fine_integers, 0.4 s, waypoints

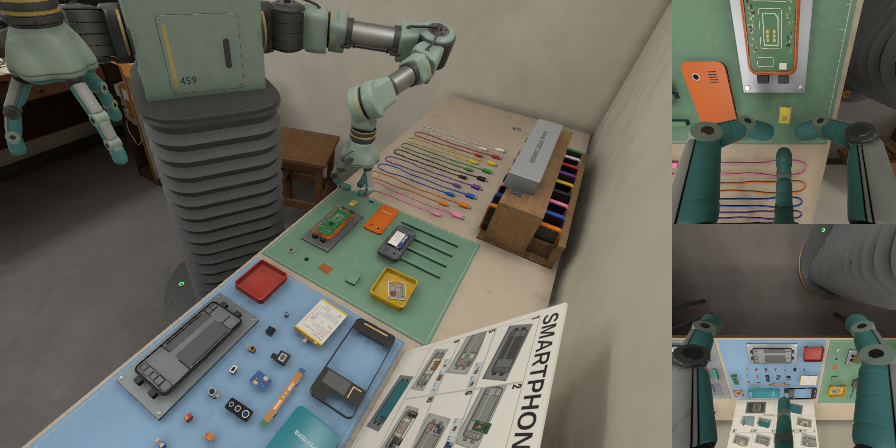R 390 -228 314, 0 0 -100, 0 100 0, 142, tips 0 -82 147, 71 41 147, -71 41 147. L 329 291 40, 0 0 -100, -50 -87 0, 26, tips 0 21 132, 18 -10 132, -18 -10 132. Base. Camera 981 -130 584, -66 38 -65, 45 89 6
38991,-22844,31403,2,-31397,-7,14210,0,-8181,14668,7068,4080,14675,-7069,4079,14674,32904,29135,4048,30345,-8061,-73,2577,0,2095,13233,1825,-1038,13244,-1794,-1034,13221,0,0,0

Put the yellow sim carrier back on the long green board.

38987,-22862,31399,3,-31387,-7,14210,0,-8180,14669,7067,4080,14675,-7068,4079,14675,33009,28846,-101,29985,-9425,5,2623,0,2149,13240,1853,-1048,13259,-1822,-1043,13236,7,-13,-3
